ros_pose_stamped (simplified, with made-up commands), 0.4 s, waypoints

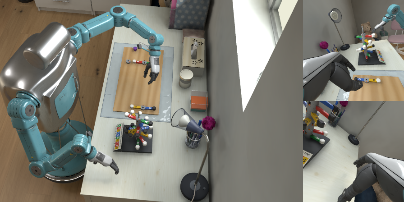R 492 -263 118, 0 0 -100, 100 0 0, 96, tips 15 -12 123, 21 106 124, 4 106 125. L 510 264 200, -29 -31 -91, -72 69 -1, 22, tips 15 -21 125, 15 -73 126, 7 -43 74. Base. Camera 877 -816 1630, -17 54 -82, 94 34 3
right_pose: {position: {x: 0.4917, y: -0.2626, z: 0.1177}, orientation: {x: 0.707, y: 0.708, z: 0.001, w: 0.000}}
right_gripper: {position: 0.0960}
right_thumb: {thumb_x: 0.0150, thumb_y: -0.0120, thumb_z: 0.1231}
right_index: {index_x: 0.0212, index_y: 0.1056, index_z: 0.1243}
right_middle: {middle_x: 0.0040, middle_y: 0.1063, middle_z: 0.1253}
left_pose: {position: {x: 0.5096, y: 0.2638, z: 0.1999}, orientation: {x: 0.383, y: -0.898, z: 0.089, w: 0.198}}
left_gripper: {position: 0.0224}
left_thumb: {thumb_x: 0.0154, thumb_y: -0.0207, thumb_z: 0.1245}
left_index: {index_x: 0.0149, index_y: -0.0728, index_z: 0.1256}
left_middle: {middle_x: 0.0066, middle_y: -0.0434, middle_z: 0.0736}
base: {forward: 0.0000, left: 0.0000, turn_left: 0.000}

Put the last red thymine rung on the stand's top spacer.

right_pose: {position: {x: 0.4918, y: -0.2626, z: 0.1181}, orientation: {x: 0.707, y: 0.708, z: 0.001, w: 0.001}}
left_pose: {position: {x: 0.4602, y: 0.3986, z: 0.1563}, orientation: {x: 0.393, y: -0.894, z: 0.087, w: 0.197}}
left_thumb: {thumb_x: 0.0158, thumb_y: -0.0204, thumb_z: 0.1245}
left_index: {index_x: 0.0148, index_y: -0.0727, index_z: 0.1256}
left_middle: {middle_x: 0.0066, middle_y: -0.0434, middle_z: 0.0730}
base: {forward: -0.0002, left: 0.0002, turn_left: 0.000}
